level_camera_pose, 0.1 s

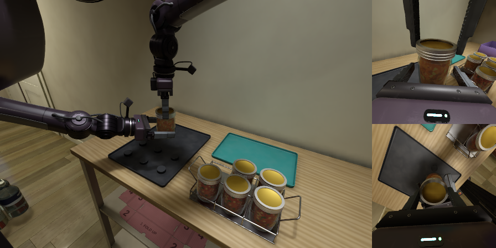R -66 260 571, -1 100 0, 12 0 -99, 70. L -60 327 572, 93 17 33, 34 0 -94, 100. Base. Camera 476, 1 48 88, 100 -3 0
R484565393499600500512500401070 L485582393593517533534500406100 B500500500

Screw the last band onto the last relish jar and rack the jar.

R483565393499600500512500401064 L485582393593517533534500406060
